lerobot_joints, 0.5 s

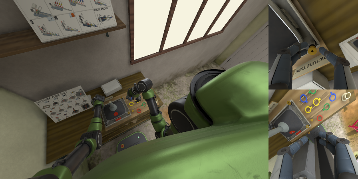R joints 0 -11 137 35 -101 134, 380 -161 1144, 0 0 -100, -50 -87 0, 29, tips 0 -24 145, 12 22 146, -12 23 146. L joints -15 16 61 -41 -65 -100, 575 155 884, 0 0 -100, 63 78 0, 31, tips 0 25 146, 12 -23 147, -12 -23 147. Torso joints 829. Base. Camera 95 -30 1820, 47 -23 -85, -43 -90 0
{"right_j1.pos": 0.4, "right_j2.pos": -11.3, "right_j3.pos": 137.5, "right_j4.pos": 35.0, "right_j5.pos": -101.3, "right_j6.pos": 134.0, "right_grip.pos": 23, "right_thumb_x.pos": 0.0, "right_thumb_y.pos": -23.5, "right_thumb_z.pos": 145.4, "right_index_x.pos": 11.5, "right_index_y.pos": 22.3, "right_index_z.pos": 146.4, "right_middle_x.pos": -11.5, "right_middle_y.pos": 22.7, "right_middle_z.pos": 146.5, "left_j1.pos": -15.1, "left_j2.pos": 16.2, "left_j3.pos": 60.9, "left_j4.pos": -40.6, "left_j5.pos": -64.9, "left_j6.pos": -100.1, "left_grip.pos": 24, "left_thumb_x.pos": 0.0, "left_thumb_y.pos": 24.7, "left_thumb_z.pos": 145.6, "left_index_x.pos": 11.5, "left_index_y.pos": -22.7, "left_index_z.pos": 146.6, "left_middle_x.pos": -11.5, "left_middle_y.pos": -23.3, "left_middle_z.pos": 146.7, "t1.pos": 829.3, "forward.pos": 0.0, "left.pos": 0.0, "turn_left.pos": 0.0}

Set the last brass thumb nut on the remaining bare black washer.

{"right_j1.pos": 2.5, "right_j2.pos": -5.8, "right_j3.pos": 137.5, "right_j4.pos": 34.9, "right_j5.pos": -105.7, "right_j6.pos": 137.9, "right_grip.pos": 23, "right_thumb_x.pos": 0.0, "right_thumb_y.pos": -23.5, "right_thumb_z.pos": 145.6, "right_index_x.pos": 11.5, "right_index_y.pos": 22.2, "right_index_z.pos": 146.5, "right_middle_x.pos": -11.5, "right_middle_y.pos": 22.7, "right_middle_z.pos": 146.7, "left_j1.pos": -15.6, "left_j2.pos": 13.5, "left_j3.pos": 69.7, "left_j4.pos": -39.0, "left_j5.pos": -70.0, "left_j6.pos": -104.0, "left_grip.pos": 23, "left_thumb_x.pos": 0.0, "left_thumb_y.pos": 24.6, "left_thumb_z.pos": 144.9, "left_index_x.pos": 11.5, "left_index_y.pos": -22.5, "left_index_z.pos": 146.9, "left_middle_x.pos": -11.5, "left_middle_y.pos": -23.0, "left_middle_z.pos": 146.8, "t1.pos": 829.4, "forward.pos": 0.1, "left.pos": 0.1, "turn_left.pos": 0.0}
